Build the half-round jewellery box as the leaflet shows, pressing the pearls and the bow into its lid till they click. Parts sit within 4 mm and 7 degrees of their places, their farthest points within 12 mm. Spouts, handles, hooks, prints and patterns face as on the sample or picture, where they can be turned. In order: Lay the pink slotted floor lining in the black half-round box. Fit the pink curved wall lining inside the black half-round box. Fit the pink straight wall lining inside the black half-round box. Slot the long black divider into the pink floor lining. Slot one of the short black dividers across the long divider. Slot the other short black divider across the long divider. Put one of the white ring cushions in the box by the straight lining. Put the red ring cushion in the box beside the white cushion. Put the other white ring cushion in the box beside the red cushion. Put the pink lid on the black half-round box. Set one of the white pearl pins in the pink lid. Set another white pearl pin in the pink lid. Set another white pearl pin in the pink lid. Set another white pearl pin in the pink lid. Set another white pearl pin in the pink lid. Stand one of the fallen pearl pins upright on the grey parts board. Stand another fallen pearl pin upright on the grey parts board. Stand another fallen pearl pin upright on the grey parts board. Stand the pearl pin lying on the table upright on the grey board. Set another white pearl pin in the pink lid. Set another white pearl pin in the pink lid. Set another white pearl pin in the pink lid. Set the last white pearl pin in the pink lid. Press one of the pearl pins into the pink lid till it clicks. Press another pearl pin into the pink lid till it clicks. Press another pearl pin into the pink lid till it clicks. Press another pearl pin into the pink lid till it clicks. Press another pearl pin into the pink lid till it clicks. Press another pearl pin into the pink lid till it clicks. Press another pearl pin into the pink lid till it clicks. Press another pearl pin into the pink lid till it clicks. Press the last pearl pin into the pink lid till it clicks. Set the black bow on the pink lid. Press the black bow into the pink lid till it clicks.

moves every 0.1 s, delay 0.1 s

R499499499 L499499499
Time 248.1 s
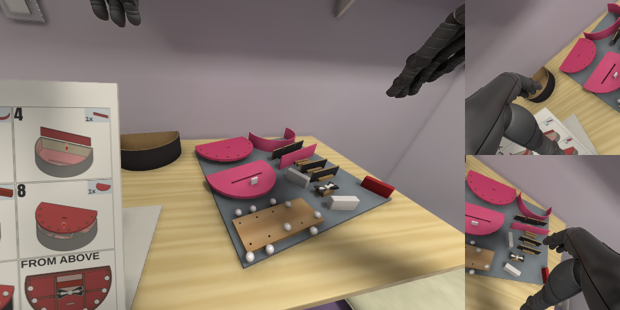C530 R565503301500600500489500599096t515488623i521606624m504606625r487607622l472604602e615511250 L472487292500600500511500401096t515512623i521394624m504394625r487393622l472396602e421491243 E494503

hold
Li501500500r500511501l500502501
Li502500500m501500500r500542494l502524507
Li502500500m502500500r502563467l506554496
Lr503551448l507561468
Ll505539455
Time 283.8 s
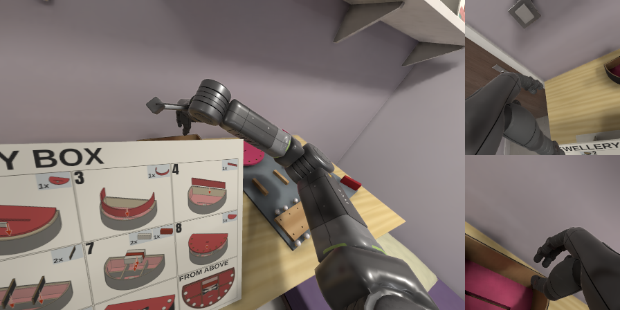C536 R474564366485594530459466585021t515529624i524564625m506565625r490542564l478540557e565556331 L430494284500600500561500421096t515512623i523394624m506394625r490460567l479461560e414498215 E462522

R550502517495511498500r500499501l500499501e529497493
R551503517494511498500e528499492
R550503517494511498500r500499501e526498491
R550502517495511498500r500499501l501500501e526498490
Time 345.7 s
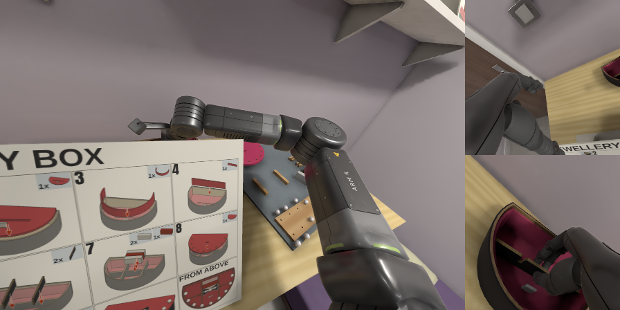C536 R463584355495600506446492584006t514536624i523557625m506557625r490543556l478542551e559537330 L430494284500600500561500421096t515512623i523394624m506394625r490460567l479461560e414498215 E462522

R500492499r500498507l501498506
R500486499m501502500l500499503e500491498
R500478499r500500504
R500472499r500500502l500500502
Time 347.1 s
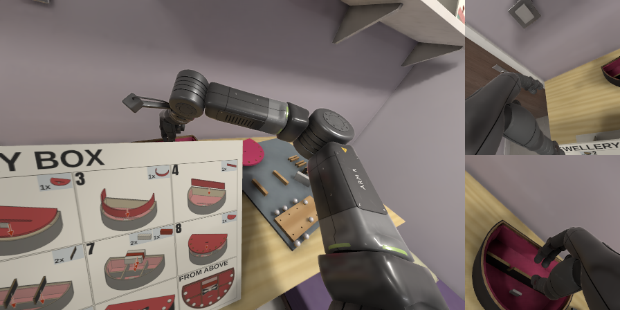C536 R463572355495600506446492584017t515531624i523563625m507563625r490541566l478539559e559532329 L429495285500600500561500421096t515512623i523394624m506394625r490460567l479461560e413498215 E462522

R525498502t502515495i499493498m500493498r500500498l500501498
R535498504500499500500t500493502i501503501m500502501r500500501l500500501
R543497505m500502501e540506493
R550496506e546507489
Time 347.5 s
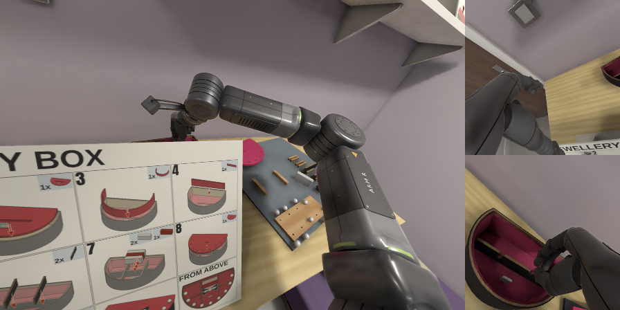C536 R472572356495600506446492584000t516543621i523557624m506558623r490541565l479539558e568534328 L429495285500600500561500421096t515512623i523394624m506394625r490460567l479461560e413498215 E462522

R553496505e545510487
R555496506e547513483
R555498506500499499500
R553497506
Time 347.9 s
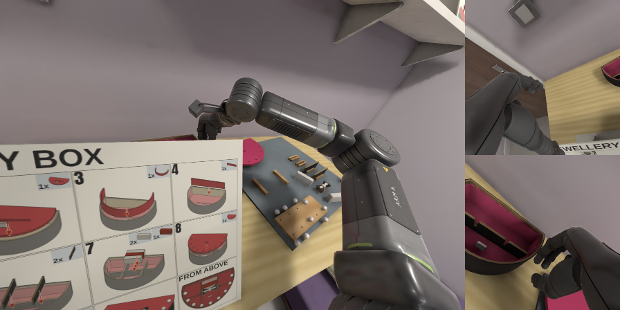C536 R494570359495600506446492583014t515532624i524561625m506561625r490541566l479539560e587538322 L429494284500600500561500421096t515512623i523394624m506394625r490460567l479461560e413498215 E462522

R553497506
R554496506500499500500
R555497506
R554497506
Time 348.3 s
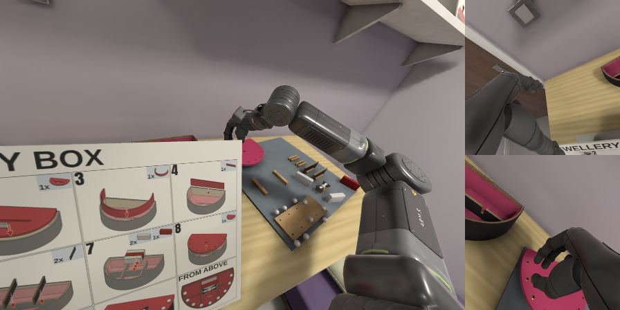C536 R516570362495600506444492583014t515532624i524561625m506561625r490541566l479539560e604545313 L429495285500600500561500421096t515512623i523394624m506394625r490460567l479461560e413499215 E462522

R555498506
R555499506
R555500506500499499500
R554500506e517516476
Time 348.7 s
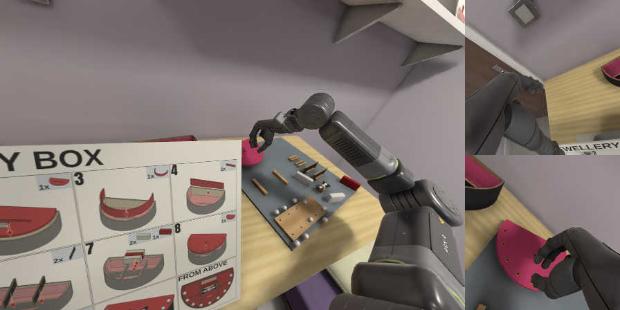C536 R538570366495600506444492582014t515532624i524561625m506561625r490541566l479539560e616552302 L429495285500600500561500421096t515512623i523394624m506394625r490460567l479461560e413499215 E462522

R554500506e514516478
R554500506e511515480
R553500506e508513482
R554501506e507512485
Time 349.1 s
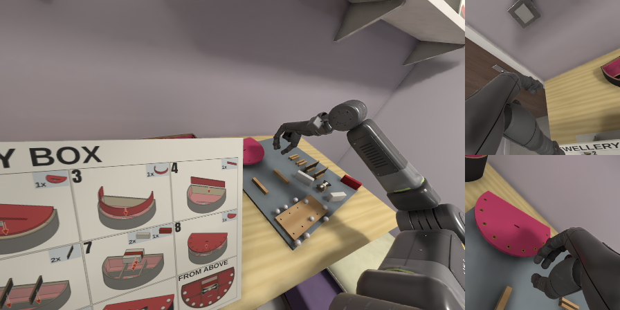C536 R561569368495600506443492582014t515532624i524561625m506561625r490541566l479539560e622557292 L429493284500600500561500421096t515512623i523394624m506394625r490460567l479461560e413498215 E462522

R555501506500499499500
R554501506
R552501506
R546501505501499500500
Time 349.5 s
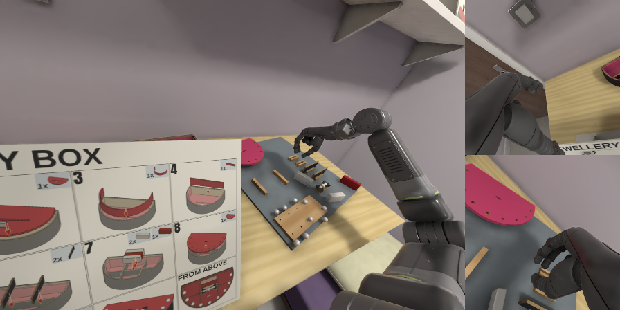C536 R583571372495600506442492581014t515532624i524561625m506561625r490541566l479539560e625562287 L429494285500600500561500421096t515512623i523394624m506394625r490460567l479461560e413499215 E462522

R538503503
R526506502
R513509501e500504498
R504508499e500505499
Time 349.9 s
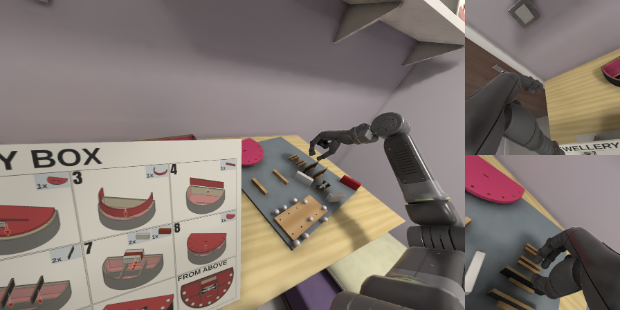C536 R599573374495600507442492581014t515532624i524561625m506561625r490541566l479539560e626563285 L429494284500600500561500421096t515512623i523394624m506394625r490460567l479461560e412499215 E462522

hold
hold
R499498499
hold
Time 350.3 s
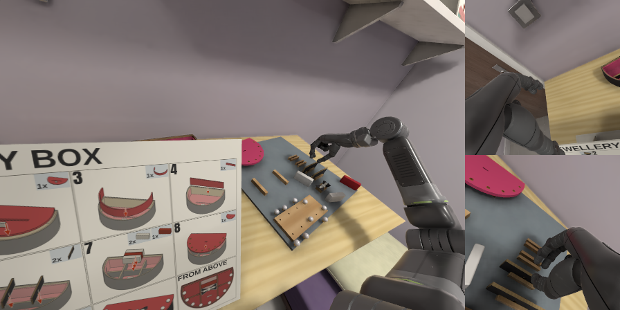C536 R600575374495600507442492581014t515532624i524561625m506561625r490541566l479539560e626564284 L429494285500600500561500421096t515512623i523394624m506394625r490460567l479461560e413499215 E462522

R500500499
R500504499
R501509500500501500500
R501513500
R500515500
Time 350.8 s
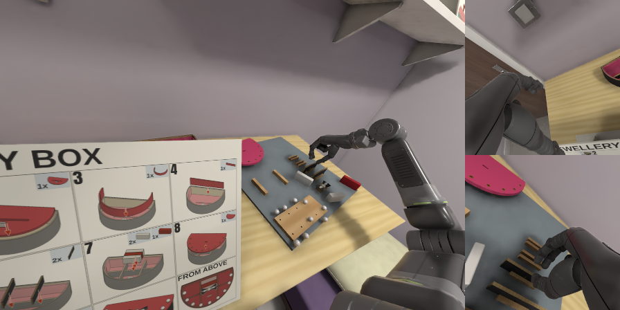C536 R600578374495600506442492581014t515532624i524561625m506561625r490541566l479539560e626565283 L429494285500600500561500421096t515512623i523394624m506394625r490460567l479461560e413499215 E462522

R500513499
R500510498
R500505498
hold
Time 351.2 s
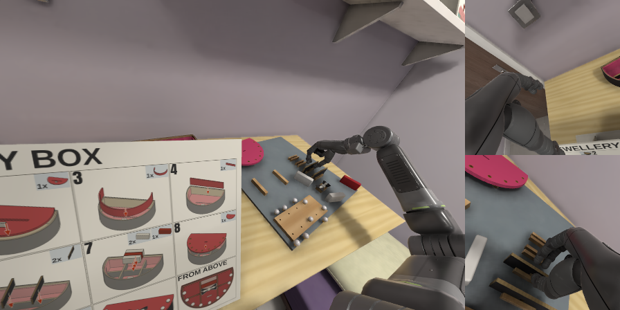C536 R600583374495600507442492581014t515532624i524561625m506561625r490541566l479539560e627565282 L429494285500600500561500421096t515512623i523394624m506394625r490460567l479461560e413499215 E462522

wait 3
R500498499
hold
R500497499
hold
hold
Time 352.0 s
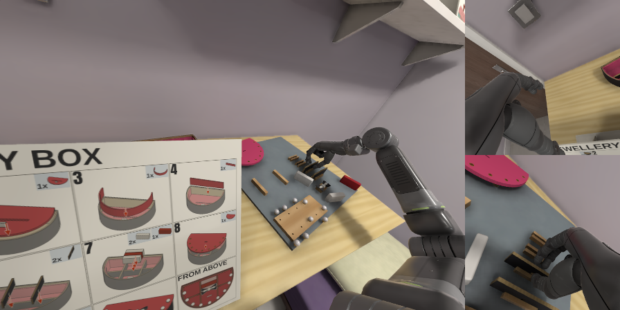C536 R600584375495600507442492581014t515532624i524561625m506561625r490541566l479539560e627565282 L429494285500600500561500421096t515512623i523394624m506394625r490460567l479461560e413499215 E462522

hold
Rt500504500i500496500m500496500
hold
Ri500495500m500495500
Rt499503500i500495500m500495500
Rt499503500i500495500m500495500
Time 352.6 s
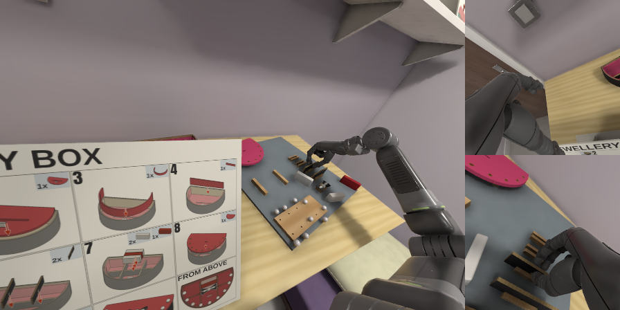C536 R600584375495600507442492581007t516536624i524558625m506557625r490541566l479539560e627565282 L429494285500600500561500421096t515512623i523394624m506394625r490460567l479461560e413499215 E462522

Rt500503500i500495500m500495500
Ri499499499m500499499
Rt501511496i499496498m500496497r500500498l500500498
Rt502518493i498493497m499493496r500500497l501500497
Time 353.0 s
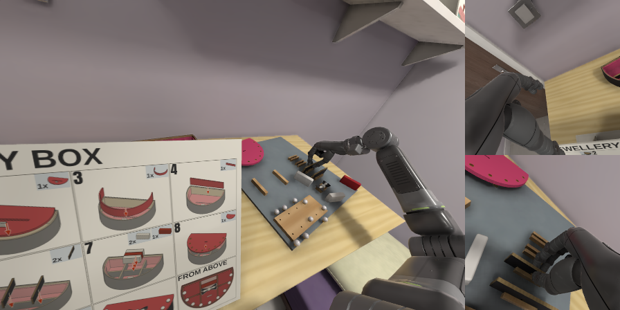C536 R600584375495600507442492581002t515536625i524554626m506553626r490541566l479539560e627565282 L429494285500600500561500421096t515512623i523394624m506394625r490460567l479461560e413499215 E462522

Rt502519492i498492497m499492496
Rt502518493i498490496m499491496r500500497l501501497
Rm499490495r500500497
Rl500500498
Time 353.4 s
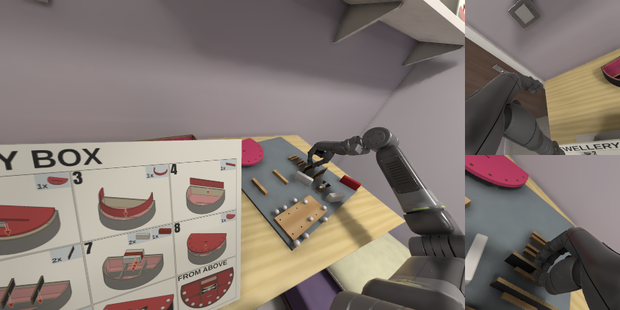C536 R600584375495600507442492581000t515539624i524554625m506554625r490541563l479539556e627565282 L429494285500600500561500421096t515512623i523394624m506394625r490460567l479461560e413499215 E462522

Rr500500497l500500498
hold
Rr500501497l500501498
R500494498
R500489498
